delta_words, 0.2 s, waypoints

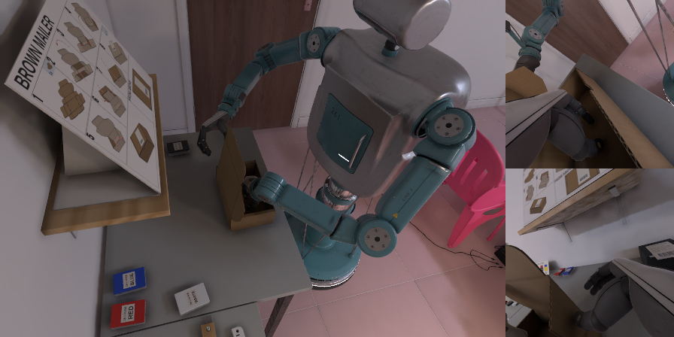R -58 691 710, 25 45 -85, -96 0 -29, 41, tips 14 17 123, 21 74 126, 4 74 125. L 55 805 592, -16 99 -4, 28 1 -96, 17, tips 14 -24 123, 16 -69 124, 6 -44 73. Base. Camera 822, 6 73 68, 100 -9 0

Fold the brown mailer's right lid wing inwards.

R right 10 near 19 tipaway 0 open 9t502491501i500501500m500501500 L right 1 down 8 near 2 tipaway 0 open 7t501504501i500495501m500500500 B500500500
